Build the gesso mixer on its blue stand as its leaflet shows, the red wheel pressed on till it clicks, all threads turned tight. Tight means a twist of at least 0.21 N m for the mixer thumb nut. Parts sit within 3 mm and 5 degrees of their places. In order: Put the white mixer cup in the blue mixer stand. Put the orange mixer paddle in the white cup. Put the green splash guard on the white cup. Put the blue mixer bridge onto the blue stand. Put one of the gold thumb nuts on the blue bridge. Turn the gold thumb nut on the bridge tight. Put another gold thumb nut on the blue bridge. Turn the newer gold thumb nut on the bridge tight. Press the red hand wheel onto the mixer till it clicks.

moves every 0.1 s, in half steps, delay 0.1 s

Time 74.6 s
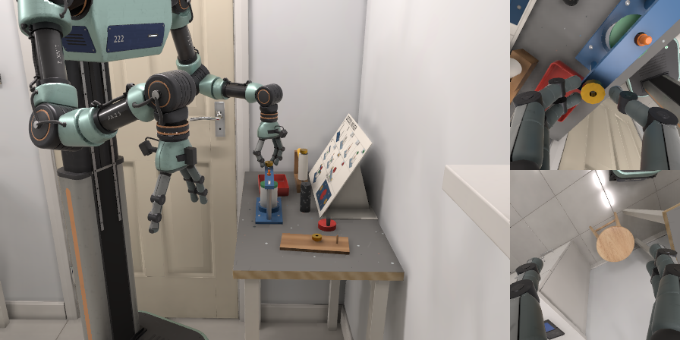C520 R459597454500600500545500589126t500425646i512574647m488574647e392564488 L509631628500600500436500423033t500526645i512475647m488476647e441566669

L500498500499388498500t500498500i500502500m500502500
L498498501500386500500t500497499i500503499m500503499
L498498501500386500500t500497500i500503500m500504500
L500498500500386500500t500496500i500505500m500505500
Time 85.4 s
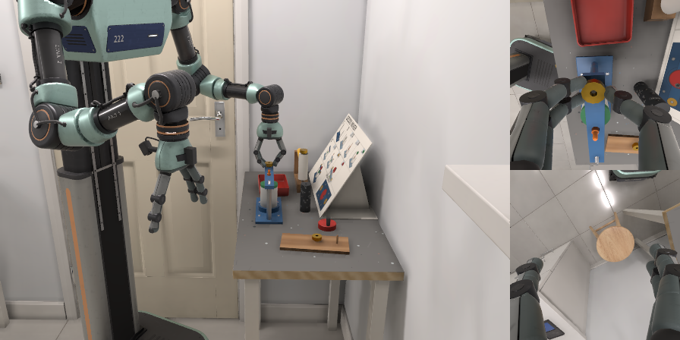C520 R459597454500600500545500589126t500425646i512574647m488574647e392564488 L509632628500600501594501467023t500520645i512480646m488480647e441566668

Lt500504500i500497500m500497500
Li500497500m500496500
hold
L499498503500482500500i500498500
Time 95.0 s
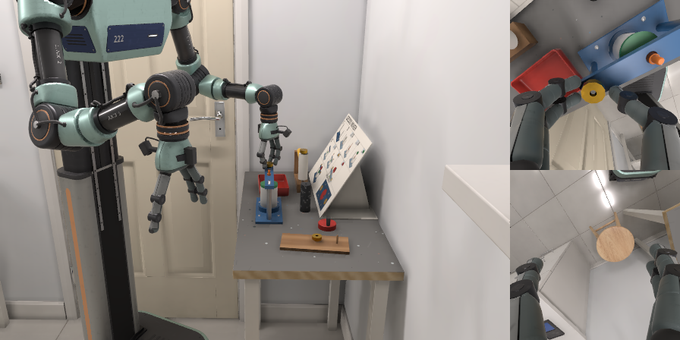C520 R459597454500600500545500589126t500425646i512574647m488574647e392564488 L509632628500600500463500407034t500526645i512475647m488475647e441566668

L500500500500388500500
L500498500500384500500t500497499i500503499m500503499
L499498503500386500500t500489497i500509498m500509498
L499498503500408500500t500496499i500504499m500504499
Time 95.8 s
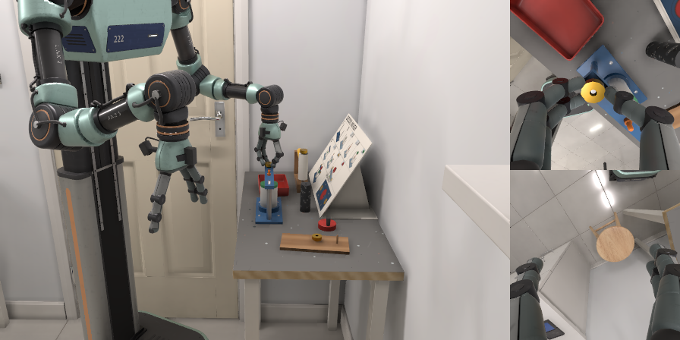C520 R459597454500600500545500589126t500425646i512574647m488574647e392564488 L509632628500600500568500427024t500521644i512479646m488480646e441566668

Lt500480492i500516495m500516495
Lt500471486i500523491m500523491
Lt500480491i500518494m500516494
Lt500481492i500517494m500514495
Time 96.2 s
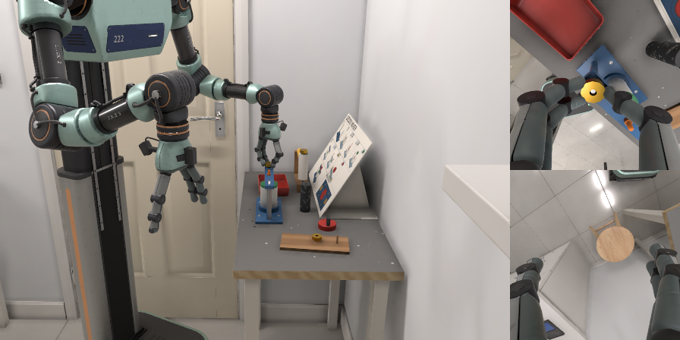C520 R459597454500600500545500589126t500425646i512574647m488574647e392564488 L509632628499600500568500427019t500518644i512481646m488483645e441566668

Lm500514495
Lt500480492i500518494m500515495
Lt500480491
Lt500479491i500519493m500516494
L498498501499526498500t500478490
L498498501499570498500i500520492m500517493
L498498501500602500500t500477489m500518493
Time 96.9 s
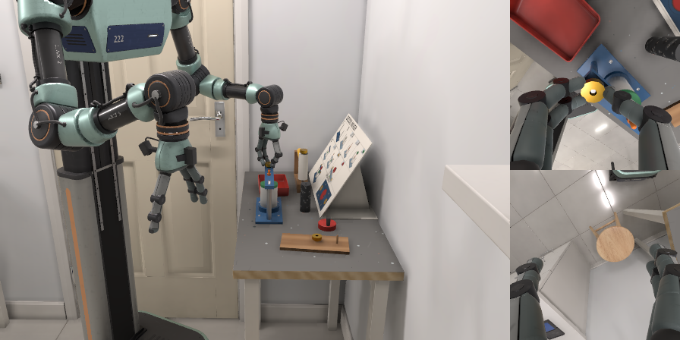C520 R459597454500600500545500589126t500425646i512574647m488574647e392564488 L509632628500600500541500409019t500518644i512481646m488483646e441566668

L498498501500612500500t500476488i500522491m500519492
L498498501500612500500t500473486i500524490m500521491
L498498501499614498500
L498498501499614498500
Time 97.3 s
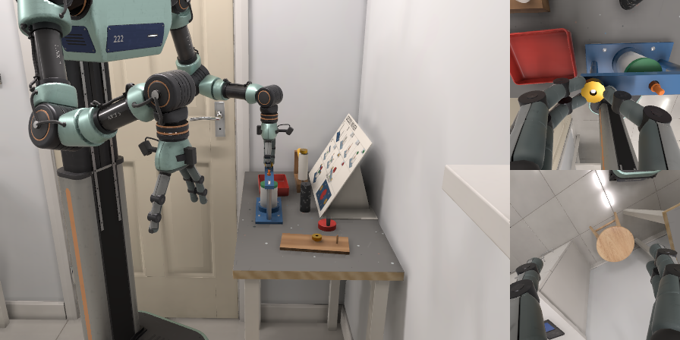C520 R459597454500600500545500589126t500425646i512574647m488574647e392564488 L509632628500600500460500408018t500518644i512481646m488483645e441566668

L498498501500616500500
L498498501500614500500
L498498501500616500500
L498498501500612500500
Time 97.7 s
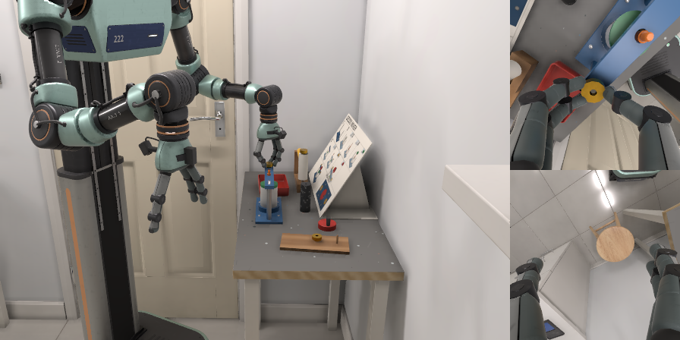C520 R459597454500600500545500589126t500425646i512574647m488574647e392564488 L508632629500600501405500468018t500518644i512481646m488483645e440566669

L498498501498614501500
L498498501498614501500
L497498499500614500500
L497498499500614500500
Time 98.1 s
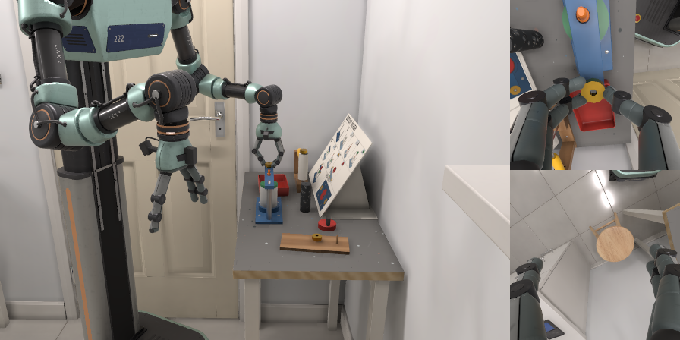C520 R459597454500600500545500589126t500425646i512574647m488574647e392564488 L509632629500600500413500549018t500518644i512481646m488483645e440565669

L497498499500614500500
L497498499500614500500
L497498499500614500500
L497498499501616502500
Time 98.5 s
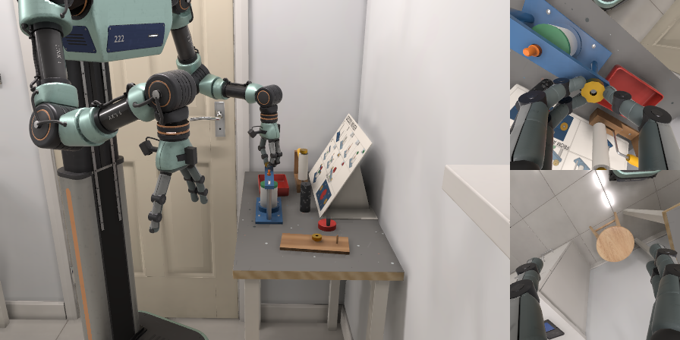C520 R459597454500600500545500589126t500425646i512574647m488574647e392564488 L509632629501600500467500594018t500518644i512481646m488483645e441565670

L497498499501614502500
L497498499500614500500
L497498499500616500500
L497498499500614500500
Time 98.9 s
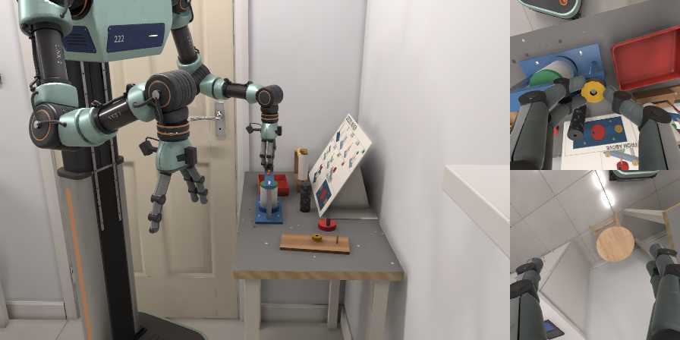C520 R459597454500600500545500589126t500425646i512574647m488574647e392564488 L510632629500600500549500587018t500518644i512481646m488484645e441565669

L497498499500612500500
L497498499500616500500
L497498499502614499500
L498498501502590499500m500518492
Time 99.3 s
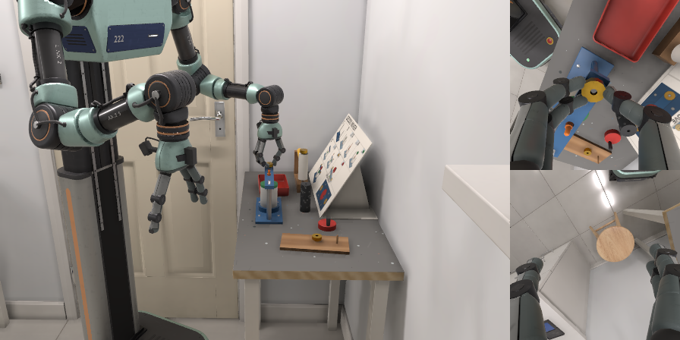C520 R459597454500600500545500589126t500425646i512574647m488574647e392564487 L510632628500600500599500516017t500518644i512481646m488486645e441566668

L498498504500546500500
L498498504500514500500
hold
Li500525489m500516493
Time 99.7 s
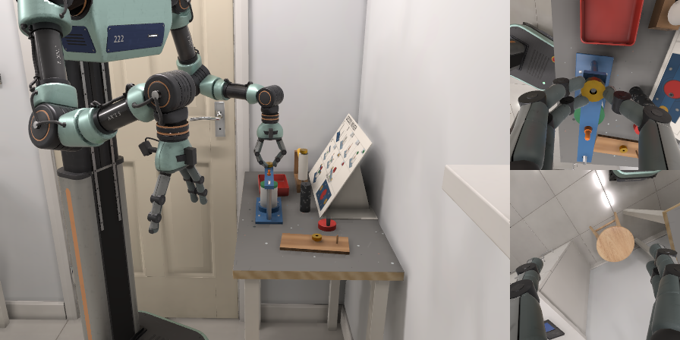C520 R459597454500600500545500589126t500425646i512574647m488574647e392564487 L510632628500600500600500504017t500518644i512481646m488486645e441566668

L498498504500508500500
L498498504500522500500
L498498504500526500500
hold
